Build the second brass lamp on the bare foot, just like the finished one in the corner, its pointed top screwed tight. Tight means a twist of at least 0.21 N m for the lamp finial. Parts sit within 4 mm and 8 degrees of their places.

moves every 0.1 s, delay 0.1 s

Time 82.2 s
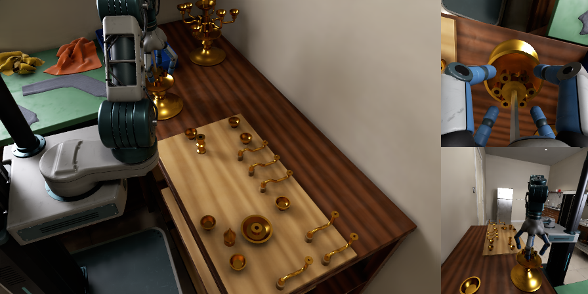C547 R440672509500600501512499599089t500447658i554500657m500555657r446500658e443585440

hold
R500498500
R500494500
R501488499
R503481497
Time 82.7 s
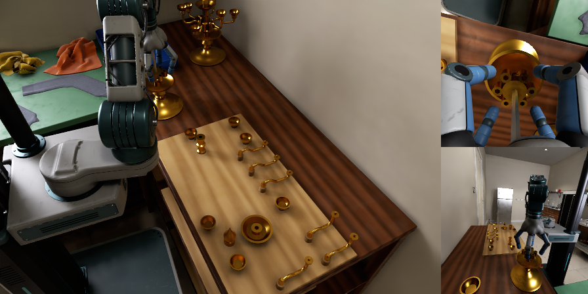C547 R440670509500600501512499599088t500447658i554500657m500554657r446500658e444584439

R509479491
R522490479500501500500
R535502468499502500500
R541508463499503500500
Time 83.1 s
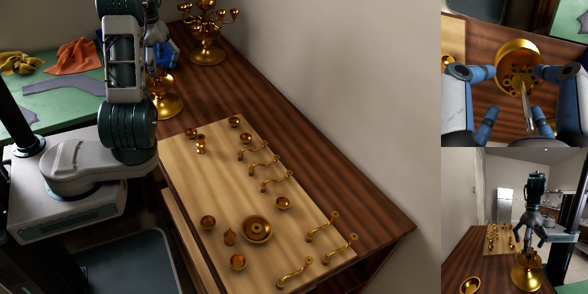C547 R449665501500600501513499599088t500447658i554500657m500554657r446500658e447581431

R541510462500503500500
R540511462500502500500
R541511462500502500500
R542512462499503500500
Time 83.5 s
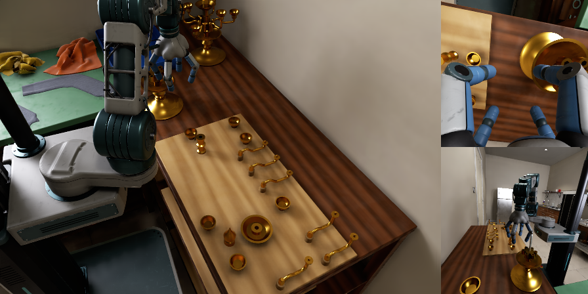C547 R464669487499600501516499599088t500447658i554500657m500554657r446500658e453578418

R541512462499503500500
R541512462500503500500e512501476
R541512462e513503479
R541512462499502499500e512502482
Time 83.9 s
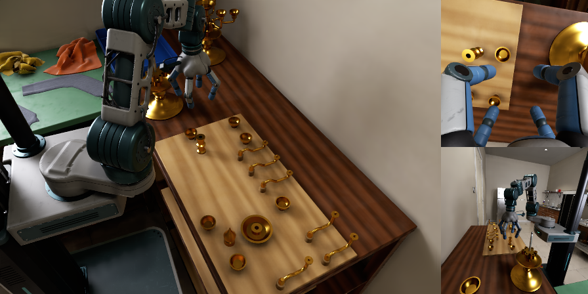C547 R482674471499600501520499598088t500447658i554500657m500554657r446500658e458578409

R541512463499503499500e513503484
R540512463500503500500
R541512462500503500500
R541512462
